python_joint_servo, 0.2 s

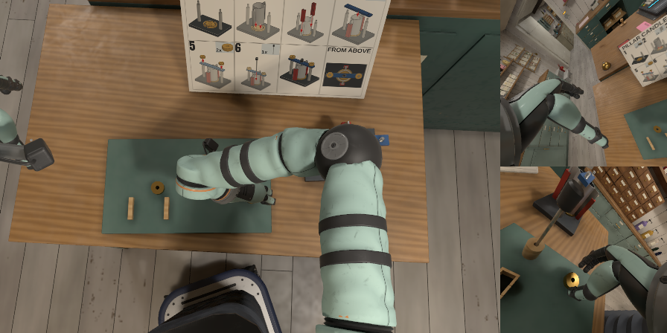R joints 79 42 -106 98 -126 109 -21, 362 -225 904, 0 0 -100, -51 -86 0, 40, tips 12 13 105, 20 66 105, 5 65 105. L joints 128 49 -87 95 123 -96 103, 467 31 1350, 0 0 -100, -100 0 0, 81, tips 13 10 103, 18 -89 104, 3 -90 105. Torso joints 358. Base. Camera 226 -174 1829, 21 -7 -98, -32 -95 0
right.servo_j([1.376, 0.727, -1.854, 1.712, -2.205, 1.908, -0.375])
right.gripper.move(0.040)
right.move_thumb(0.012, 0.013, 0.105)
right.move_index(0.020, 0.066, 0.105)
right.move_middle(0.005, 0.065, 0.105)
left.servo_j([2.237, 0.849, -1.525, 1.661, 2.153, -1.668, 1.801])
left.gripper.move(0.081)
left.move_thumb(0.013, 0.010, 0.103)
left.move_index(0.018, -0.089, 0.104)
left.move_middle(0.003, -0.090, 0.105)
torso.move(0.358)
base.move(0.000, 0.000, 0.000)

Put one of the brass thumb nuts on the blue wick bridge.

right.servo_j([1.358, 0.712, -1.858, 1.684, -2.210, 1.894, -0.376])
right.move_thumb(0.013, 0.013, 0.105)
right.move_index(0.021, 0.066, 0.105)
